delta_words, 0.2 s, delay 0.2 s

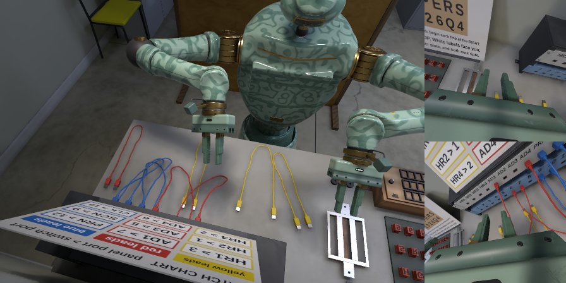R -10 583 344, -3 61 -79, -88 36 31, 25. L 327 616 215, -18 64 -75, -97 1 23, 27. Base. Camera 805, -1 82 57, 100 2 0

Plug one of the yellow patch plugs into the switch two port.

R left 25 down 34 away 34 tipaway 15 ccw 3 tipleft 11 L right 0 tipaway 0 B500500500
